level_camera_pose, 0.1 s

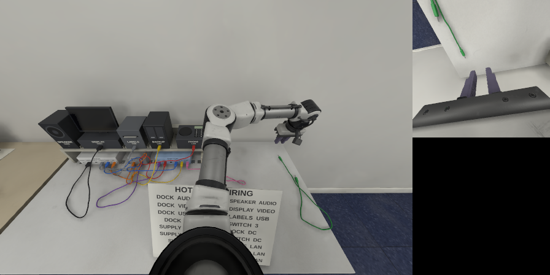R 379 497 506, -2 97 25, -100 0 -5, 22. Base. Head 0 43. Camera 671, 0 68 73, 100 0 0
R595624376498597525400500495022 B500500500 E500500

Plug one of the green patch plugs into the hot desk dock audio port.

R605634380499597525400500495022
